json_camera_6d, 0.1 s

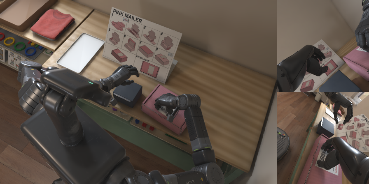R 123 94 1243, -1 53 85, -74 -57 34, 42, tips 14 18 124, 21 75 125, 4 76 125, -12 76 122, -27 78 109. L -21 -69 1261, 54 3 84, -57 75 34, 26, tips 15 -26 124, 21 -67 125, 4 -67 125, -12 -68 122, -28 -70 109. Base. Camera 1924, 1 -54 -84
{"right": {"position": [0.123, 0.094, 1.243], "rotation": [-0.667, 0.630, -0.397, -0.745, -0.572, 0.344], "gripper": 0.042, "thumb": [0.014, 0.018, 0.124], "index": [0.021, 0.075, 0.125], "middle": [0.004, 0.076, 0.125], "ring": [-0.012, 0.076, 0.122], "little": [-0.027, 0.078, 0.109]}, "left": {"position": [-0.021, -0.069, 1.261], "rotation": [0.618, 0.666, -0.418, -0.572, 0.746, 0.342], "gripper": 0.026, "thumb": [0.015, -0.026, 0.124], "index": [0.021, -0.067, 0.125], "middle": [0.004, -0.067, 0.125], "ring": [-0.012, -0.068, 0.122], "little": [-0.028, -0.070, 0.109]}, "base": [0.000, 0.000, 0.000]}

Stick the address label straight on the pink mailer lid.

{"right": {"position": [0.121, 0.100, 1.245], "rotation": [-0.665, 0.625, -0.409, -0.746, -0.567, 0.349], "gripper": 0.043, "thumb": [0.017, 0.018, 0.124], "index": [0.021, 0.075, 0.125], "middle": [0.004, 0.077, 0.126], "ring": [-0.012, 0.076, 0.122], "little": [-0.027, 0.078, 0.109]}, "left": {"position": [-0.021, -0.070, 1.262], "rotation": [0.618, 0.665, -0.418, -0.572, 0.746, 0.341], "gripper": 0.026, "thumb": [0.015, -0.026, 0.124], "index": [0.021, -0.067, 0.126], "middle": [0.004, -0.068, 0.125], "ring": [-0.012, -0.067, 0.122], "little": [-0.027, -0.069, 0.109]}, "base": [0.000, 0.000, 0.000]}
